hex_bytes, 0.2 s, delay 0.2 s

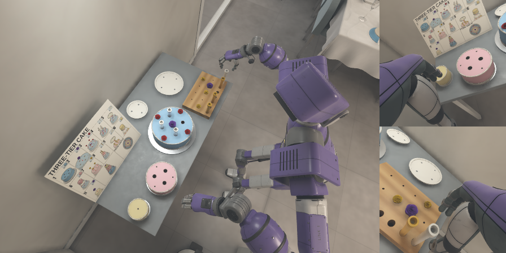R 311 996 882, 0 100 0, -96 0 29, 54, tips 15 12 124, 24 81 125, 6 81 125, -10 40 66. L 116 919 103, 0 100 0, 98 0 -21, 96, tips 15 12 123, 21 -106 124, 4 -106 125, -13 -107 122. Base. Camera 1901, 8 90 43, 100 -8 0

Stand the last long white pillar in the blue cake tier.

8017FC8A88008008008067FC85180A7FF7C68007FF7CB800800800800800800800800800800000800800800800800800800800800800800800800800800
